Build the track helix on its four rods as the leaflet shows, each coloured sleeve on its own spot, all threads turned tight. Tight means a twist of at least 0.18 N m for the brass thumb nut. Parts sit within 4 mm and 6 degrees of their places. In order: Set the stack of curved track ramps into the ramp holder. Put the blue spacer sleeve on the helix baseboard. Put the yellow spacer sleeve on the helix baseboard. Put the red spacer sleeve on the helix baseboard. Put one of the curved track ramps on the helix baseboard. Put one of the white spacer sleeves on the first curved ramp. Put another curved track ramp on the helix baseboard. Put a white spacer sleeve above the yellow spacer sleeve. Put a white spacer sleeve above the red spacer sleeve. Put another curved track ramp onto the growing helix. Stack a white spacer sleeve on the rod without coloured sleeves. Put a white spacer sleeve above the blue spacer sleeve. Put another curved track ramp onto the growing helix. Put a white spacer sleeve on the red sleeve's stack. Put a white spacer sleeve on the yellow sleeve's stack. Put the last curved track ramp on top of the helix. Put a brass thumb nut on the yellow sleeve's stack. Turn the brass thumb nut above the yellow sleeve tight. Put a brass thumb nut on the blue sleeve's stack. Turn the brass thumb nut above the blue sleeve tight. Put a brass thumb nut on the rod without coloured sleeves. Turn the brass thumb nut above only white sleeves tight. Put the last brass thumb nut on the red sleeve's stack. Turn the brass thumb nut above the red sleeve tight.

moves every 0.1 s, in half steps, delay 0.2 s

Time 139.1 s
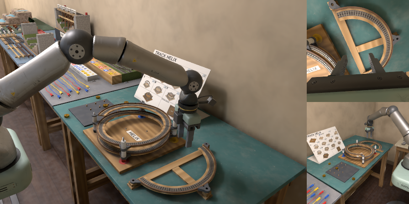C527 R537645451499600501535501406054e453555441

R513526394
R511526416
R507532450500502500500
R503528479
hold
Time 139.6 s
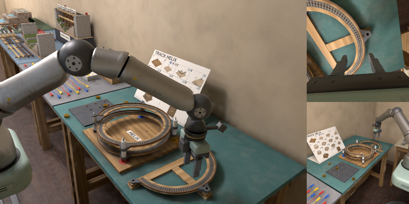C527 R540652424500600500534500406054e456559427

R500502500
hold
hold
hold
R500516500
R499534501
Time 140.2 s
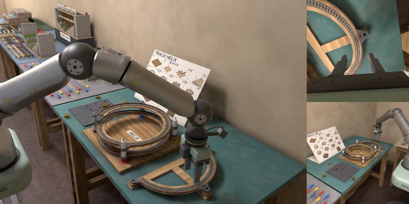C527 R540655423500600500534500406054e457561426

R499548501501500501500
R500548503
R500542500
R500530500
R500526500
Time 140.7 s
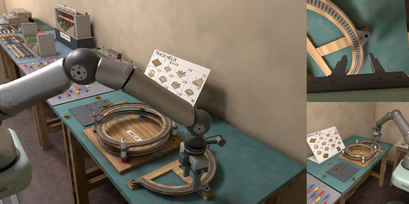C527 R540664423499600501534501406054e460565426

R500520500
R500510500
R500504500
hold
R500500500500500500460
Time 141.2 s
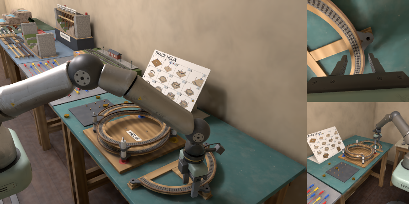C527 R540670423499600501534501406054e461569426

R500500500500500500460
R500500500500500500465
hold
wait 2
R497478503
R493452505500502500500
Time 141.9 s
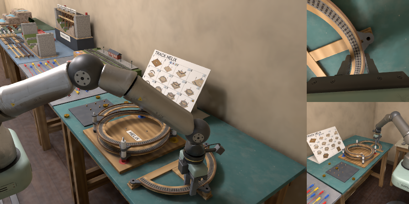C527 R540671423499600501534501406034e462569426

R480428514500506500500
R463416526500512500500
R448408537500516500500
R437408543501520501500e436416518
R425422551501526501500e430418521
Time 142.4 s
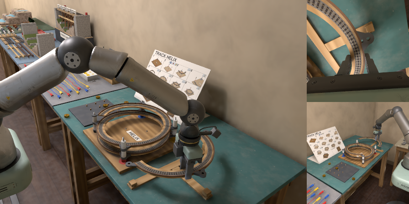C527 R533651429500600501526501403034e452553430

R413442559499528501500e425424530
R405466565499530501500
R402486568500532500500
R399496571501534501500
R398500573500534503500
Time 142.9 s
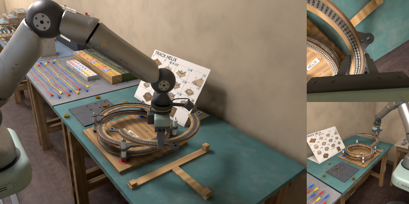C527 R509638445500600501498501400034e431533438

R398502570499532501500
R399502568499532501500
R405500565501532501500
R419502559501528501500
R443510540500518500500
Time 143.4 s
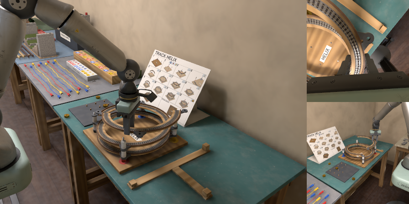C527 R481638465500600500467500406034e413523445

R467516522500510500500
R486512509
hold
hold
hold
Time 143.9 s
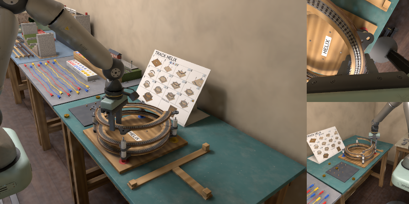C527 R473641471500600500458500409034e409522446

R500510500
R500522500503500500500
R500522500
R499518499
R499516501
R500516500
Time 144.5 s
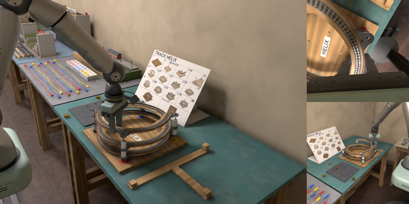C527 R473644471500600502458501409034e412523447

R500518500
R500516500
R500510500
hold
hold
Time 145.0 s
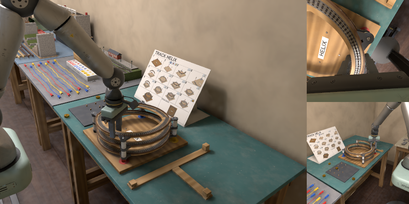C527 R472649471500600502458501409034e415525449

hold
R500500500500500500513
hold
hold
hold
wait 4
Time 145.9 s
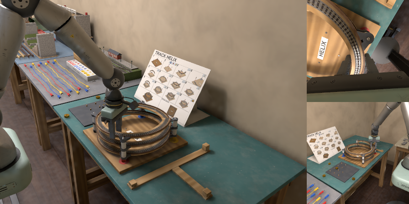C527 R472649471500600501458501409047e415525449

R501490501
R500472503
R495464517500492500500
R487472545500482500500
R479484575500470500500
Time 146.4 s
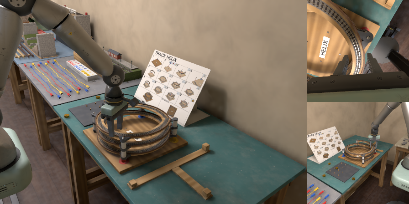C527 R472644472500600502460501408047e412523448

R472492598500458500500
R468500611500452500500
R466506617500452500500
R466506617500452500500
R467506618500450500500
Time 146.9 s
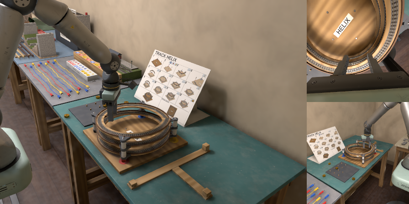C527 R466643496500600501493501400047e411524453

R469508617500450500500
R467510615500452500500
R466510617500452500500
R467508618501450499500
R469508617501450499500
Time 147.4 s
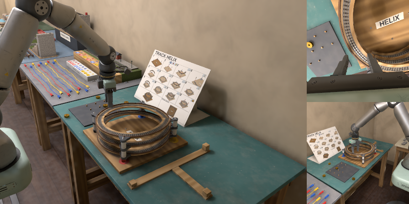C527 R456645532499600500544500410047e415533471

R469508617500450500500e518552558
R467510615500452500500
R470510609501454499500
R473524594503462500500
R481548566501472501500
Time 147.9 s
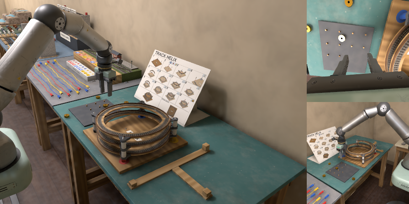C527 R448647561500600499577500437047e419545485

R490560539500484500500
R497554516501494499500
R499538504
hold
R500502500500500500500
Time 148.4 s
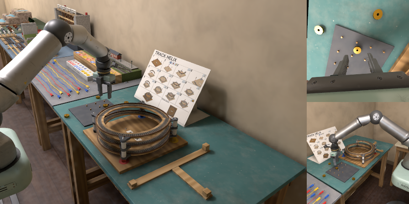C527 R445660574500600500588500452047e420559498

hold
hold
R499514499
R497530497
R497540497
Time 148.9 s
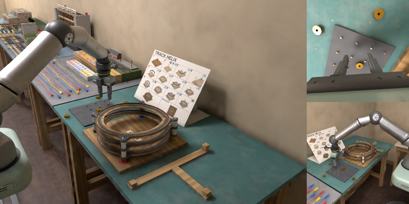C527 R445661574500600500588500452047e420560498

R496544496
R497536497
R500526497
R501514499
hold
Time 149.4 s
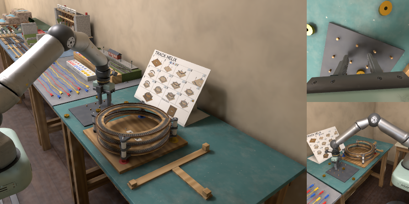C527 R444671573500600500588500452047e421564500

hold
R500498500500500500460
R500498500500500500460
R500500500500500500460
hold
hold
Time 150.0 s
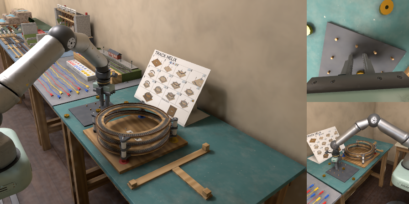C527 R444672573500600500588500452000e421564500

hold
R498480496500500500540
R495458488500500500540
R484448464500500500534
R474454442
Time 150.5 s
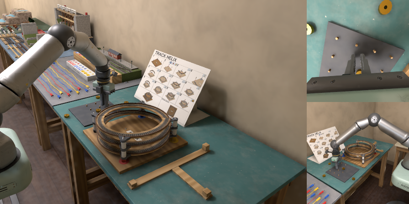C527 R443668572500600500588500452040e421561498

R474468442
R479486457
R489498479
R497500492
hold
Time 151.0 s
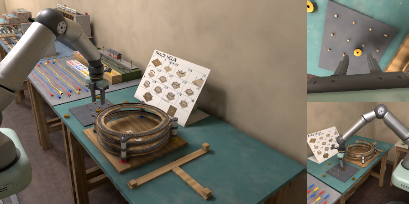C527 R438661560500600500588500452046e418549490

R500500500
hold
hold
R500514500
R499530501
R499540501
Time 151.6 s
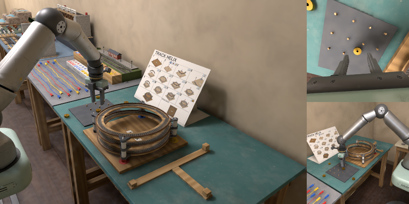C527 R438661560500600500588500452046e417548490

R499542501
R500538500
R500526500
R500512500
R500504500
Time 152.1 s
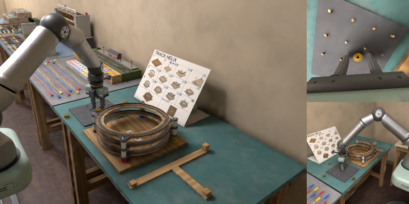C527 R437671560500600500588500452046e419553493

hold
R500500500500500500460
R500500500500500500460
R500500500500500500468
hold
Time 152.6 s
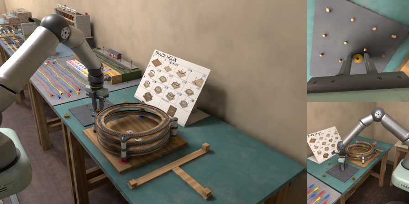C527 R437672560500600500588500452024e419554494

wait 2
R500476500
R500452500
R500428500
R503418500500498500500
R515418489500490500500
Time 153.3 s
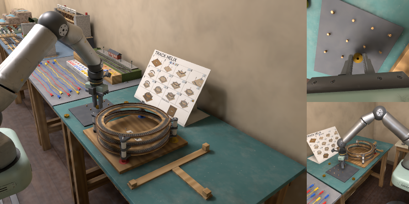C527 R437663560500600500588500452024e417549491

R534430477500480500500
R563450459500462500500e534480450
R589468442500444500500
R601480434499438501500
R601484432499436501500
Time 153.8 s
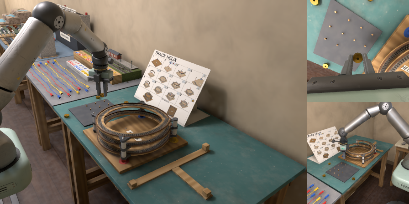C527 R451646551500600500598500479024e423542478

R602484433500434500500
R602484433501436499500
R601484434500436500500
R602486433499436499500
R602486433500436500500
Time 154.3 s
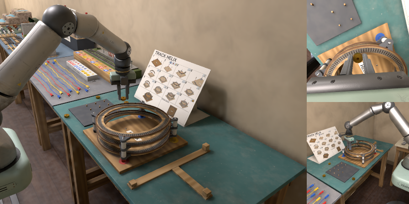C527 R478641532500600500592500539024e436544463

R602484433500434500500
R602484433500434500500
R602484433501436499500
R602484433501436499500
R601486434499436499500
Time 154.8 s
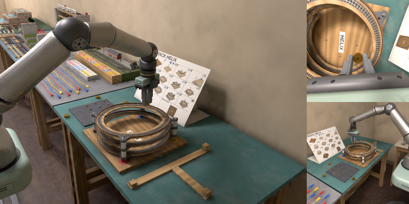C527 R504637515500600500557500582024e446549452

R595488438499438499500
R583492445500446500500
R559506461501462499500
R534520480501478499500
R512514492
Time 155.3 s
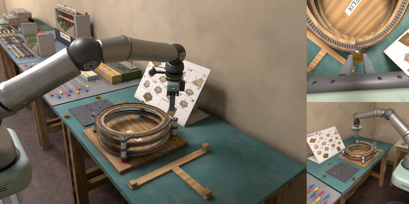C527 R530635497500600500503500600024e458564444

R503506500
R499500501499500499500
hold
R500502500
R499510501
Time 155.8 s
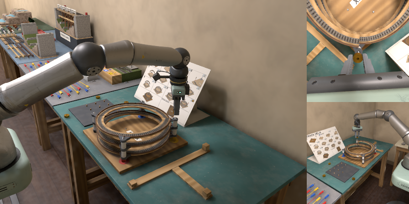C527 R532637497501600500499500600024e459565444

R499520504
R500520503
R500514500
R499512499
R500510500
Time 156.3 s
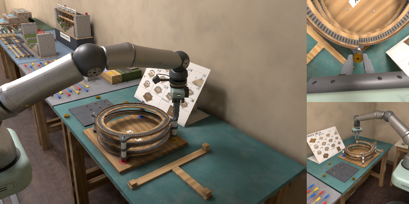C527 R532641497501600500499500600024e459566445

R500506500
hold
hold
R500502500500546500500
R500502500500592500500e498498509
R500502500500608500500
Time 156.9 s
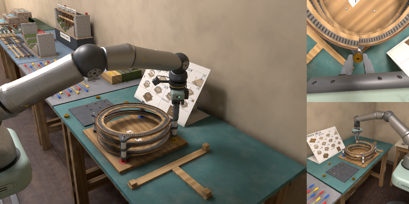C527 R532642497501600500504500600024e459566445

R500502500500608500500
R500502500500608500500
R500502500500610500500
R500502500500610500500
R500502500500608500500
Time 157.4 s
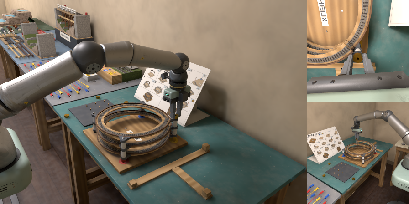C527 R532642497500600500587500549024e457564449

R500502500500608500500
R500502500500610500500
R500502500500610500500
R500502500500610500500
R500502500500610500500
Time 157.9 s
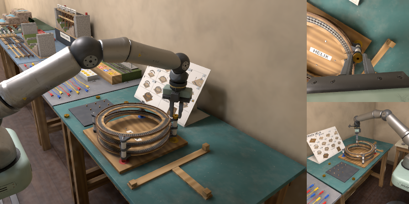C527 R532642497500600500591500458024e455563453

R500502500500608500500
R500502500500608500500
R500502500500608500500
R500502500500608500500e494498513
R500502500500610500500
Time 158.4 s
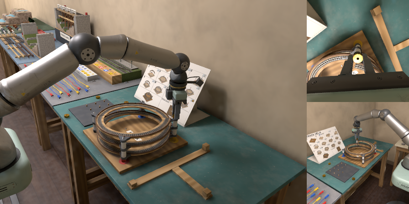C527 R532642497500600500499500400024e452561460

R500502500500610500500
R500502500500610500500
R500502500500610500500
R500502500500608500500
R500502500500608500500
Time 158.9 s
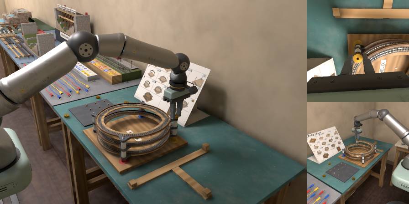C527 R532642497500600501413500451024e450561465

R500502500500610500500
R500502500500610500500
R500502500500602500500
R500500500500576500500
R500502500500544500510
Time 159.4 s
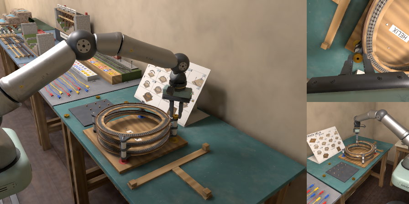C527 R532642497501600501413500550024e447562471

R500502500500520500500
hold
hold
R500498500500490500500
R500500500500452500500
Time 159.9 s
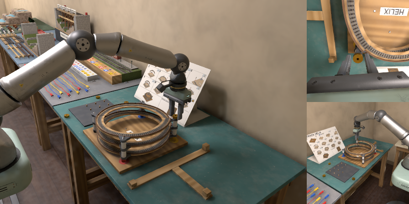C527 R532643497501600500432500573034e447562472

R500500500500412500500
R500500500500396500500
R500498500500392500500
R500498500500390500500
R500500500500390500500e513498474
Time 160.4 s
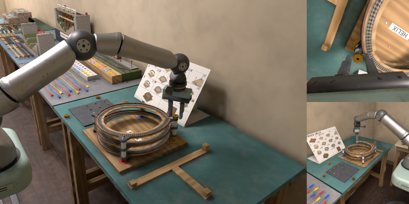C527 R532643497500600500403500526034e448562469

R500500500500392500500
R500500500500392500500
R499500501500392500500
R500500500500390500500
R500500500500390500500
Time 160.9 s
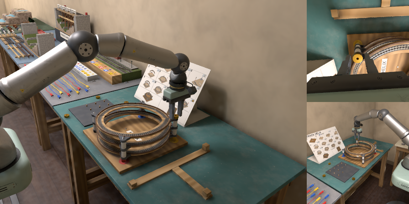C527 R532642497500600500429500429034e451561463

R500500500500392500500
R500500500500392500500
R500500500500390500500
R501500499500392500500
R500500500500392500500
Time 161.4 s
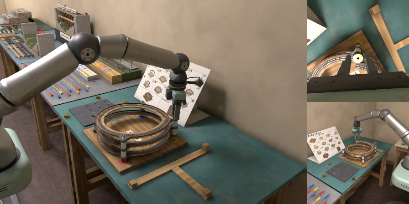C527 R531642497500600500525500403034e453561458

R500500500500390500500
R500500500500390500500
R500500500500392500500e511508478
R500500500500392500500
R500500500500392500500
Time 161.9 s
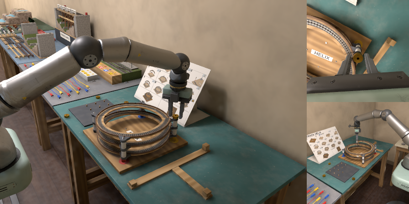C527 R532642497500600500596500473034e456563453

R500500500500390500500
R500500500500390500500
R501500499500392500500
R500500500500392500500
R500500500500396500500
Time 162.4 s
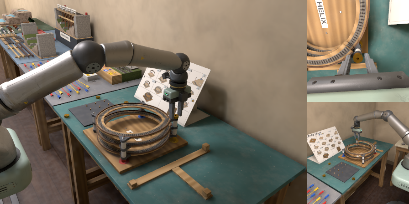C527 R532642497500600500572500570034e458565448

R500500500500422500500
R500500500500452500466
R500500500500478500500
hold
hold
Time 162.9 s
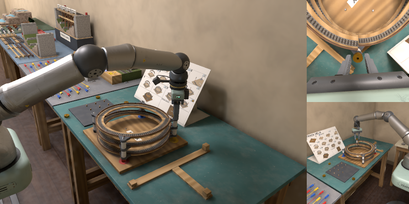C527 R532642497500600499498501600024e460567445

hold
hold
R500500500500546500500e499500499
R500500500500592500500
R500500500500608500500
R500500500500608500500
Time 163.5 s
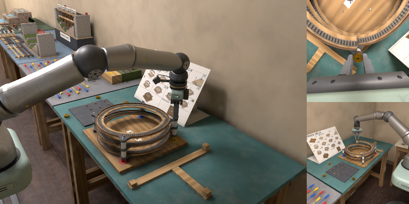C527 R532642497500600500531500595024e460567445

R500500500500608500500
R500500500500608500500
R500500500500610500500
R500500500499610499500
R500500500499608499500
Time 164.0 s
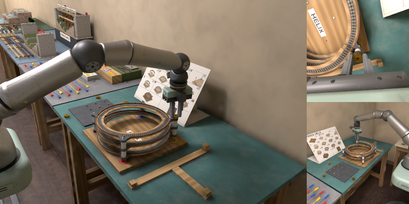C527 R532642497499600500595500532024e458565449

R500500500500608500500
R500500500500610500500
R500502500500610500500
R500502500500610500500
R500502500500608500500e494498513
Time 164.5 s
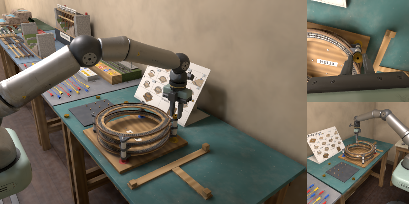C527 R532642497500600500575500434024e455562454

R500502500500608500500
R500502500500610500500
R500502500500610500500
R500502500500608500500
R500502500500608500500
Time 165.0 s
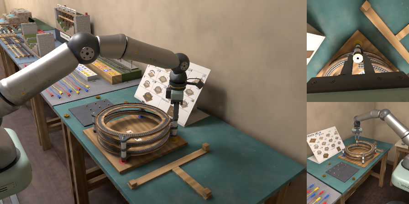C527 R532642497500600500480500402024e452561459

R500502500500610500500
R500502500500610500500
R500502500500608500500
R500502500500608500500
R500502500500610500500
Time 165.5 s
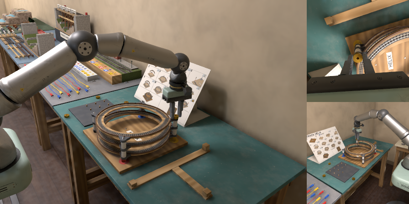C527 R532642497500600500405500467024e450561465

R500502500500610500500
R500502500500604500500
R500502500500578500500
R500502500500546500510
R500502500500522500500
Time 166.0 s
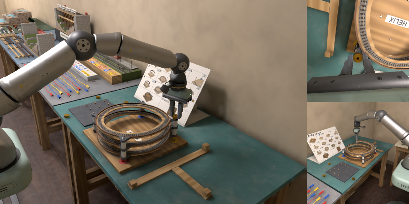C527 R532642497500600500425500566024e447562471

R500500500
hold
R500500500500492500500
R500500500500454500500
R500500500500412500500e510494477
